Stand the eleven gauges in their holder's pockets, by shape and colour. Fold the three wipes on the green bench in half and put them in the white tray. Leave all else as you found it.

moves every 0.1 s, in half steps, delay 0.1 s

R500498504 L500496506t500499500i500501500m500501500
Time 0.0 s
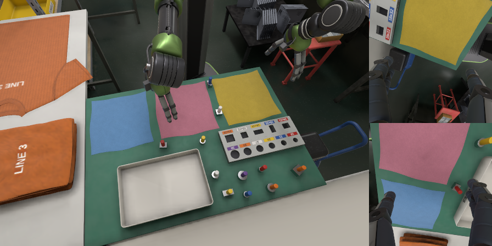C562 R481635347500600500551500414126t500425646i512574647m488574647e490557415 L594627385500600500449500586126t500575645i512426647m488426647e594537449

L500496504t500491500i500509500m500509500
R500496502498498500500 L500496502498502500500t500488500i500512500m500512500
R500494502498496498500 L500496500496506500500t500489500i500511500m500511500
R498492502498494496500 L500496496492512501500t500489500i500511500m500511500
R496490504496492496500 L500494494490516501500t500489500i500511500m500511500
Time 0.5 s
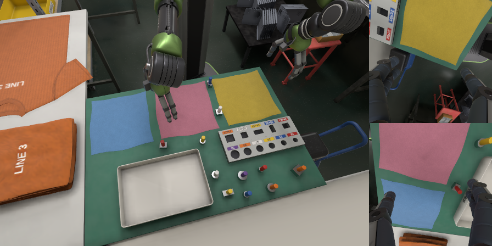C562 R480635346501600500552499414126t500425646i512574647m488574647e489557416 L594627385500600499451501587107t500563646i512439647m488439647e593537450

R496488504496490494500 L501492490488522501500t500489500i500511500m500511500
R494486504494486494500 L499490488486526501500t500489500i500511500m500511500
R492484503495484492500 L499488484484530503500t500489500i500511500m500511500
R490480505493482491500 L497486482482534503500t500489500i500511500m500511500
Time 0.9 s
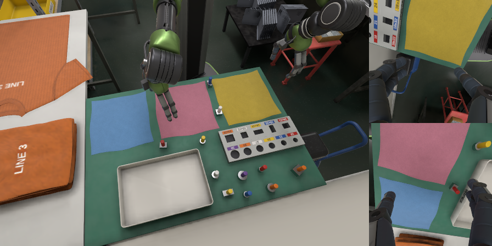C562 R480634346504600498556496417126t500425646i512574647m488574647e489558418 L594627383499600494460505591084t500551646i512450647m488450647e593539451

R489478507493480491500 L497484482482538501500t500489500i500511500m500511500
R487476509493478491500 L495482482480542500500t500489500i500512500m500512500
R487472511493476491500 L493478483480546500500t500488500i500512500m500512500
R485470515492474493500 L493476485480548500500t500498500i500501500m500501500
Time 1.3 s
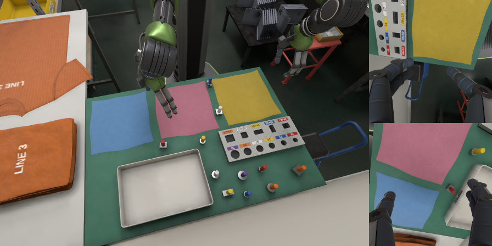C562 R478630347509599495565490425126t500425646i512574647m488574647e488561423 L593624378495598483481516597054t500536646i512465647m488465647e591543454

R485468515492474493500 L493476487482548499500t500491498i500507499m500507499
R482468519492474493500 L493474489484548499500t500495500i500505500m500505500
R482466519492474495500 L494472494484548497500t500490498i500508499m500508499
R482466523494472496500 L494470498486548497500t500483494i500514496m500514496
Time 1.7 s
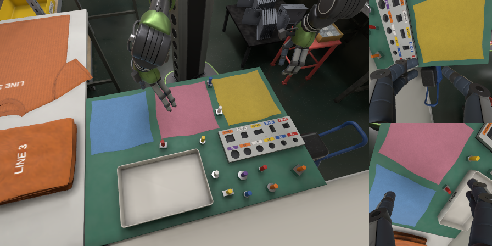C562 R476626348514599492573485434126t500425646i512574647m488574647e487563427 L592621376491597476504524597040t500528645i512471647m488471647e590545457

R482462525494472498500 L494470502486548495500t500501500i500501500m500501500
R482462527494472498500 L494470504488548495500i500497501m500497501
R482460529494474498500 L493468508491548493500
R481462533494474500500 L495468510492548493500
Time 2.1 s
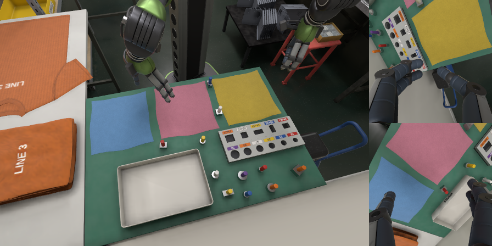C562 R473621352517598492582481446126t500425646i512574647m488574647e486565433 L591616375486595472529531591030t500523644i512477646m488477646e589549461

R479460532496474500500 L497468514493548491500
R477460536496472502500 L499468518495548492500
R477458536496472502500 L498468520495546492500
R479458540496472504500 L500466522497546490500
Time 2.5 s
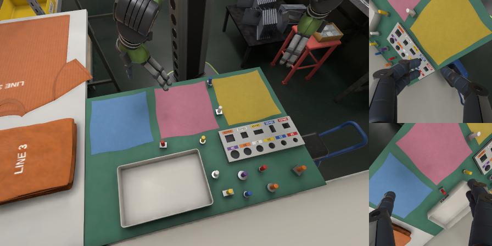C562 R469614357519598492590479461126t500425646i512574647m488574647e486568441 L590611377482595473555532577036t500527645i512474647m488474647e587553465

R479458540498474504500 L500466526499544490500
R479456542498474506500 L502464528499544488500
R476456544498474506500 L503464532501544488500
R476456546497474508500 L505464535501542488500
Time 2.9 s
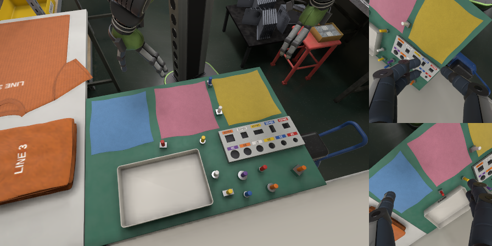C562 R466608362518598493594480473126t500425646i512574647m488574647e486569445 L590606380481595476572530563036t500527645i512474647m488474647e586555469

R476454548499474508500 L507464537503542486500
R476454550499474508500 L509462541505540486500
R478452552501474508500 L511462541505540484500
R478454554501476510500 L512462545507538485500
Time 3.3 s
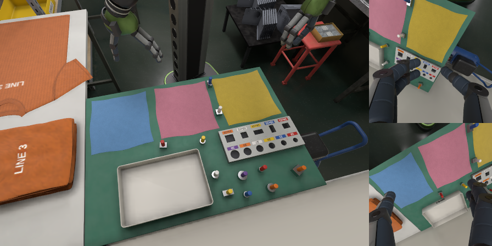C562 R462601370515599494598484489126t500425646i512574647m488574647e487570453 L591600386483597483588523542036t500527645i512474647m488474647e585558474

R478452554501476510500 L512460545507538485500
R478454554501478512500 L514462547509534485500
R478454554501478512500 L514462547509532485500
R480456553503480512500 L514464545509530485500
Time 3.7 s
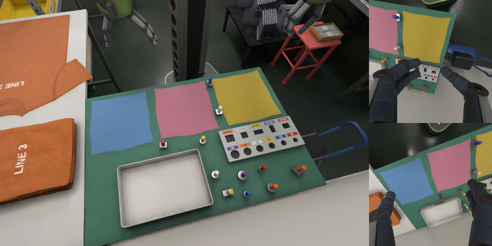C562 R458594377511599496599489500126t500425646i512574647m488574647e488570457 L593595392488599488595515526036t500527645i512474647m488474647e584560477

R480458551503482510500 L514464545509528487500
R482462547503484510500 L515466541509524487500
R485466543501486510500 L513470539509522489500
R487470537501488508500 L511474535507518491500
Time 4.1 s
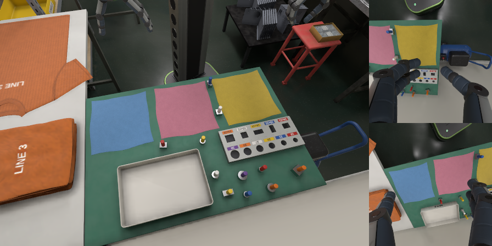C562 R455588385505600498599495510126t500425646i512574647m488574647e489571462 L595589399494600495599507512036t500527645i512474647m488474647e584562481

R490474531502490506500 L510478529507514492500
R492480525502492506500 L508484525504510494500
R494486520502494504500 L507488519504508494500
R497490512
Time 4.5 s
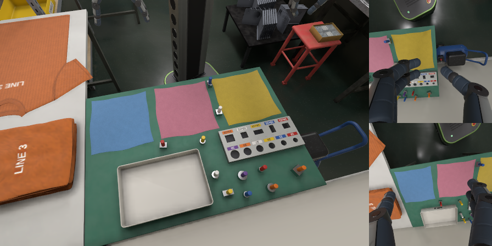C562 R453584390501600499599499516126t500425646i512574647m488574647e490571465 L597586403498600499600502503036t500527645i512474647m488474647e583563483

hold
R500496504
hold
hold
hold
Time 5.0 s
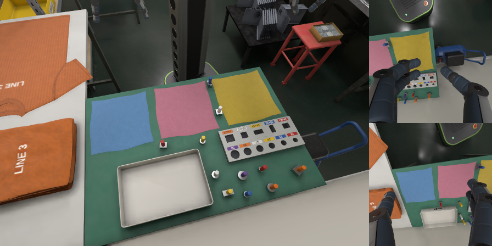C562 R452583391500600500598500518126t500425646i512574647m488574647e490571466 L598585404500600500600500501036t500527645i512474647m488474647e583563484

hold
R502498506 L502498506
R502496506
L502498506
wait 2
B500499499
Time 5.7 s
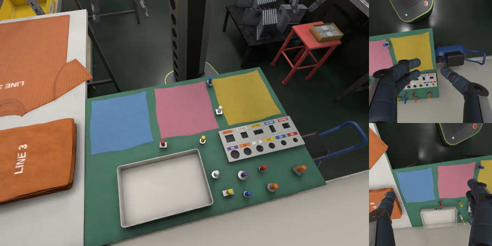C562 R452583391500600500598500518126t500425646i512574647m488574647e490571466 L598585405500600500600500501036t500527645i512474647m488474647e583563484

B501494495
B503484488
B505472481
B507462474
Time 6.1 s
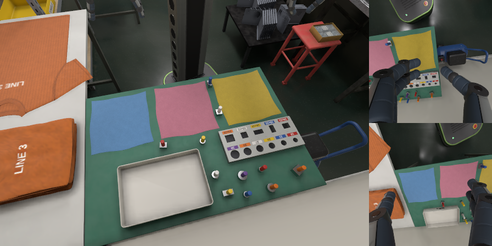C562 R448582391500600499599501516126t500425646i512574647m488574647e487571465 L593585401500600500600500498036t500527645i512474647m488474647e581563481

B508454467
B509448462
B510444460
B510442459
